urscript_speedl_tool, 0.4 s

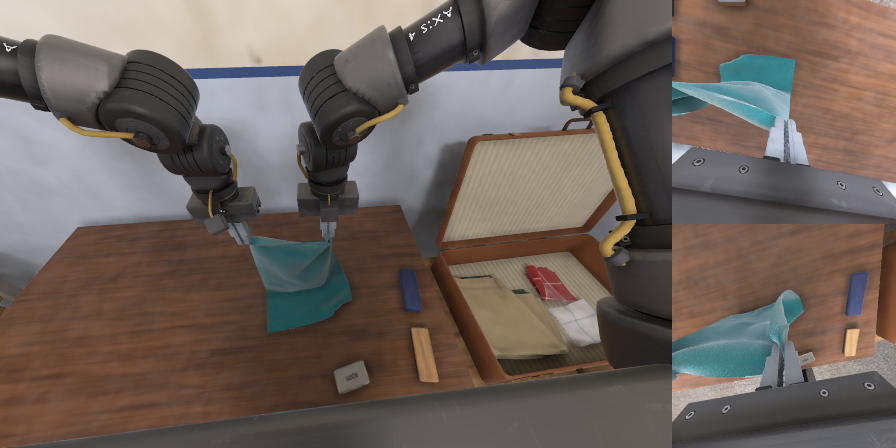R -17 385 317, -2 100 0, 100 2 9, 4. L -200 384 297, 2 100 0, -100 2 -9, 4. Base. Head -6 49. Camera 841, 0 75 66, 100 0 0

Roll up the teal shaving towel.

speedl(in_tool([0.074, -0.001, 0.075, 0.00, 0.00, 0.00]), a=5) # right
rq_move(252) # right
speedl(in_tool([-0.074, -0.002, 0.076, 0.00, 0.00, 0.00]), a=5) # left
rq_move(253) # left
set_base([0.000, 0.000, 0.000])
set_head([0.00, 0.00])
